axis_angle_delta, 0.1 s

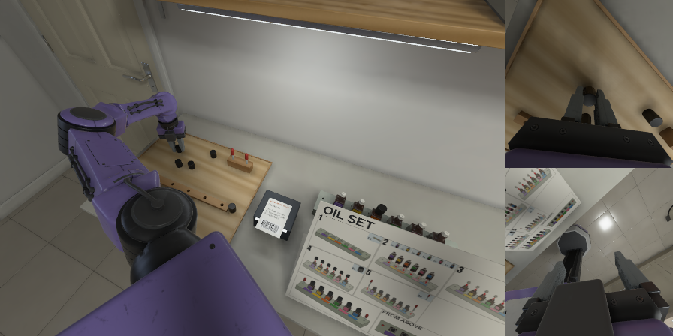R 310 -279 1242, 0 0 -100, 0 -100 0, 94. L 238 763 899, 0 0 -100, 85 -52 0, 24. Base. Head 53 50. Camera 97 62 1537, 39 51 -77, 80 -60 0

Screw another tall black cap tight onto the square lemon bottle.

right position: 0.0 0.0 0.0
left position: 0.7 -1.2 5.7; rotation: -0.95 -0.12 0.28 0.1; gripper: 1.4
base: 0.0 0.0 0.0
head: -0.1 0.0
